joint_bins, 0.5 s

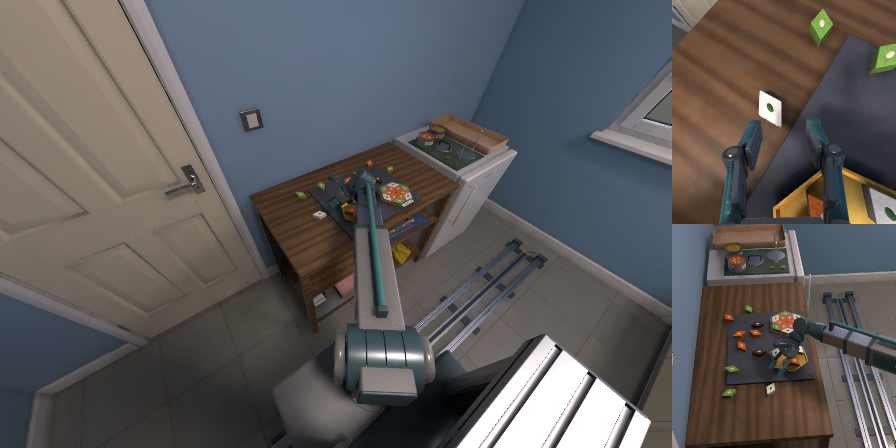R joints 36 85 76 79 40 -74 103, 666 -280 908, 54 36 -76, 56 -83 -1, 47. Torso joints 641. Base. Camera 20 126 1629, 55 -37 -75, -56 -83 0

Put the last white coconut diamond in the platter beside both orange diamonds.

119 125 128 128 119 136 137 125 128 128 128 128
